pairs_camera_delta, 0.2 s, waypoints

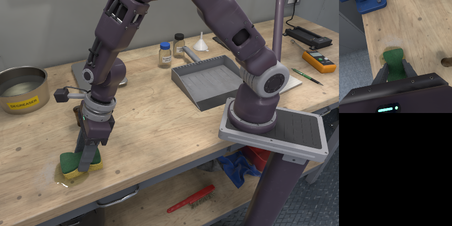R -223 116 647, -39 79 47, -40 -60 69, 46. Camera 538, 1 -76 -65

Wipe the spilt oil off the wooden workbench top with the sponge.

position x=-1 y=+2 z=+2 rotation rx=-0.1 ry=+0.0 rz=+0.1 grip=-2
